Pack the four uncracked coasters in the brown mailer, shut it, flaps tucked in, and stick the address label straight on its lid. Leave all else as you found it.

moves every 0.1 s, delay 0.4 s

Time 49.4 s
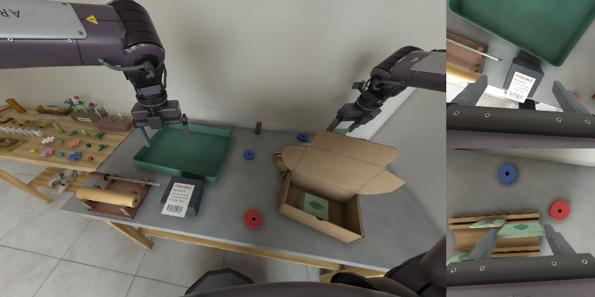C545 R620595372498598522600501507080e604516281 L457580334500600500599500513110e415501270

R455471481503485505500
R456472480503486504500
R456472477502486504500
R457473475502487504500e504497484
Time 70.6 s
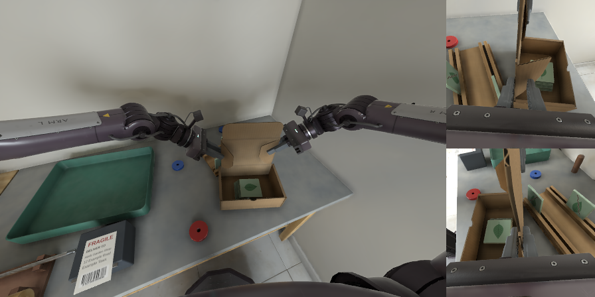C545 R541600344421561494491498600007e618530272 L497600340577563507508501400020e394534277

L516467518499500509500
L527468508500500510500
L536471503500500510500e546474509
L539475500499499510500
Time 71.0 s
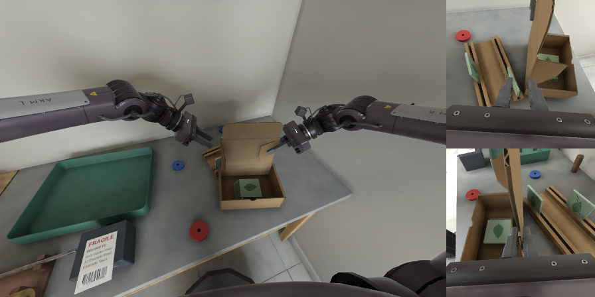C545 R541600344421561494492498600007e618530272 L490590349571570507508501400033e398527278

L541482499499499510500
L541488499500500509500
L537493498500500508500
L530495498500500507500
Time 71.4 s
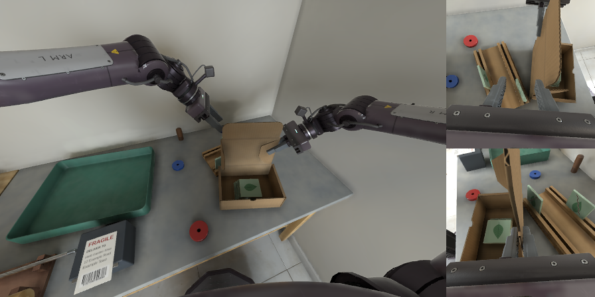C545 R541600344421561494492498600007e618530272 L501576355560579506508502400048e415516282

L516496498
L504498498
hold
hold
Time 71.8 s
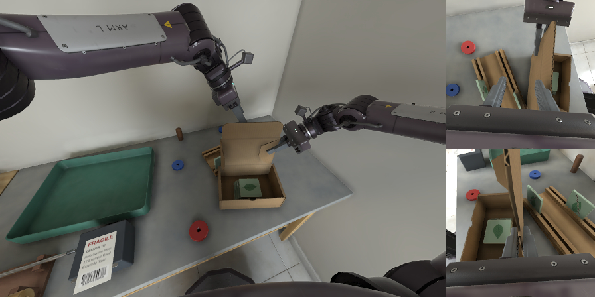C545 R540599344421561495492498600007e618530272 L516571355550587505508501400048e437510284

L499500499
hold
L499501494
L499502485499502500500
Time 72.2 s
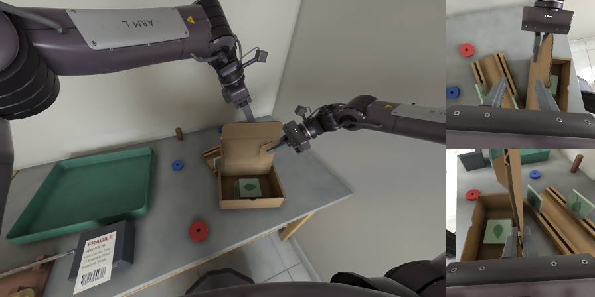C545 R540599344421561495492498600007e617530272 L523570355545589505508502400048e443509284

L499504479
L500508478500501500500
L500513480
L500518483e493502501
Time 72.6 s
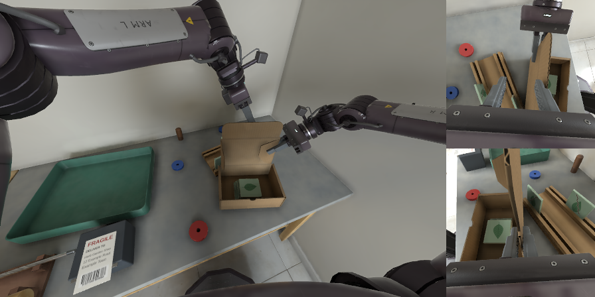C545 R540599344421561494492498600007e617530272 L523570353545589505508502400048e442509284

L500522486
R500499501 L500523489
L500522492
L499518494
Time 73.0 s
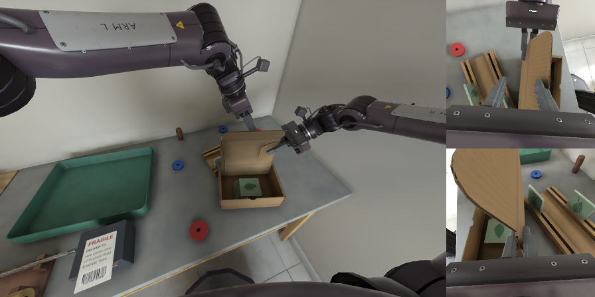C545 R540600344421561494491497600007e618530273 L523573345546589504506502400047e437509284

L499515494
L499513492
R500499500499501500513 L499510493
hold
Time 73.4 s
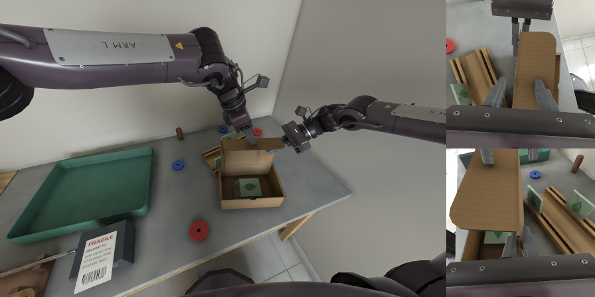C545 R541600344421561494491498600007e618530272 L523581341546589503506501400047e434510285

L500503498
hold
R499499499500500500500
hold
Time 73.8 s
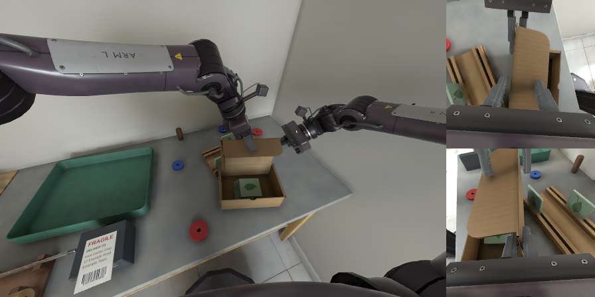C545 R541600344421561495491498600007e618530272 L523585339546589504506501400047e432512286

R505499498500501498500
R515499497500502494500
R526499497500502491500
R534499499501501490500e498489495
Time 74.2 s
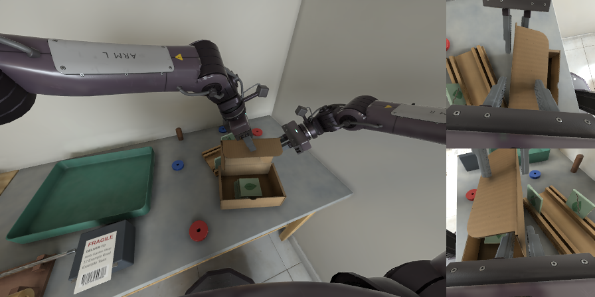C545 R541600344421561494492498600020e618530272 L523585339546589503506501400048e432512285

R535498500501501490500
R529495499500500491500
R518494498500500494500
R507497498500500497500 L498501499
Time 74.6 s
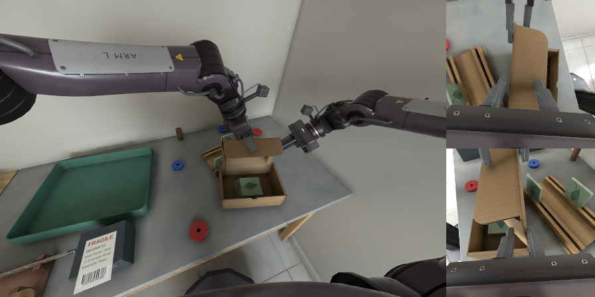C545 R549600344427568496494499600020e618527270 L524585339546589503506501400048e432512285

hold
hold
hold
hold
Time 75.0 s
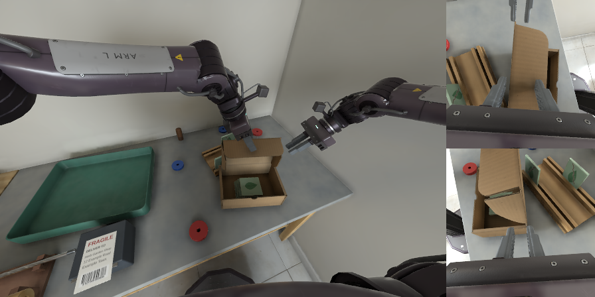C545 R560598344435576497495499600020e617523267 L524585339546589503506501400048e432512286

L499507490502499500500
L501512481504498501500
L501516477501499501500
L502518477e498504502
L501519480503500500500e497502501
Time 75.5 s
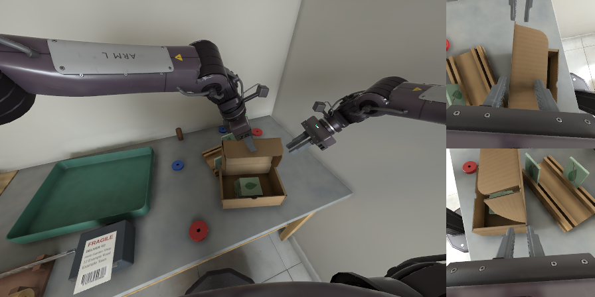C545 R560598344435576497494499600020e616522267 L524585339546589503506501400048e432512285

L500518483509499501500
L500517483514500501500
L500516484517500502500
L500516486517500502500
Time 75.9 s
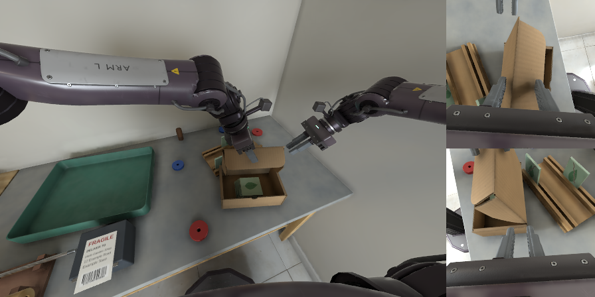C545 R561598344435576497494499600020e617522267 L525591330545589506507503400048e429513285

L500516488517500502500
L500517489517500501500e516496500
L500517490517500501500
L499516491516500502500
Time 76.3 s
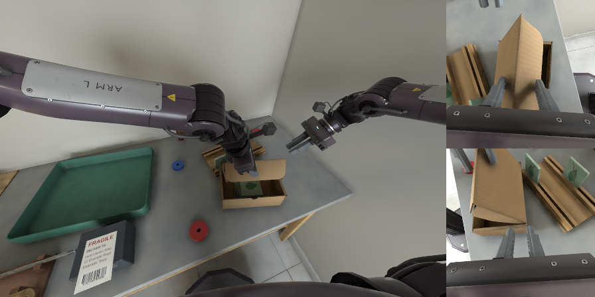C545 R561598344435576497494499600020e617522267 L525598323544587523507522403048e427511284

L499515492514500502500
L499513494512500501500
L499512494509500500500
L499512493502500500500
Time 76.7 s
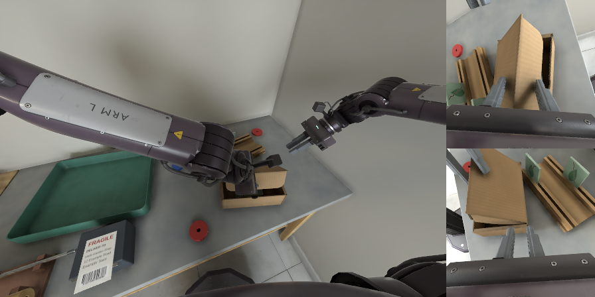C545 R560598344435576497494499600020e616522268 L526604319543580542507543410049e433509284

L499513492494500500500
L499511493488500499500e492506503
L499509494485500499500
L499509494484500499500
